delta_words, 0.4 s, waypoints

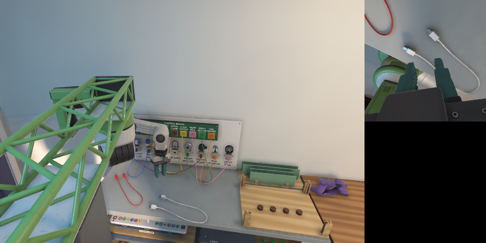R -120 756 976, -6 99 -9, 86 9 50, 30. Base. Camera 930, 0 42 91, 100 0 0

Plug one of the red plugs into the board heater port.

R left 135 down 22 away 50 tipaway 3 ccw 3 tipright 6 B500500500
